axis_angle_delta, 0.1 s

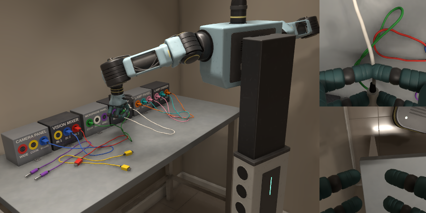R 330 -369 141, 0 0 -100, -25 97 0, 24, tips 19 -20 109, 19 20 109, -19 20 109, -19 -20 109. L 444 364 90, 0 -1 -100, -50 86 -1, 0, tips 19 4 107, 19 -6 107, -19 -10 106, -19 11 107. Base. Camera -851 922 641, 81 -49 -33, -53 -85 -4

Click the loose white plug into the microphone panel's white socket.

right position: 0.0 0.0 0.0; rotation: 0.27 0.96 -0.02 0.1; gripper: 2.5; thumb: 0.0 0.0 0.0; index: 0.0 0.0 0.0; middle: 0.0 0.0 0.0; ring: 0.0 0.0 0.0
left position: 2.8 4.1 -1.8; rotation: 0.03 -0.03 -1.00 11.4; thumb: 0.0 -1.3 -1.3; index: 0.0 1.9 -2.2; middle: 0.0 2.0 -2.0; ring: 0.0 -2.0 -2.0
base: 0.0 0.0 0.0
